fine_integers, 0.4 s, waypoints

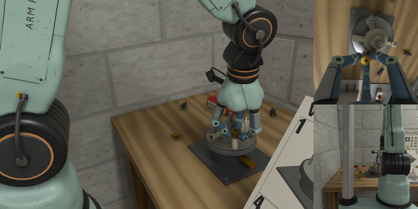R 378 69 105, 5 18 -98, 98 -19 2, 19, tips 0 -18 146, 16 9 146, -14 10 144. Base. Camera 119 -375 421, 16 89 -42, 97 -21 -9
37827,6855,10493,-23359,-19318,-2351,1908,0,-1803,14567,1575,852,14631,-1360,966,14409,0,0,0

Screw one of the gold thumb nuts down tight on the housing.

37732,7024,10559,-29014,-6259,-1345,408,0,136,13522,-1118,-554,12832,649,-541,13218,-18,-9,1
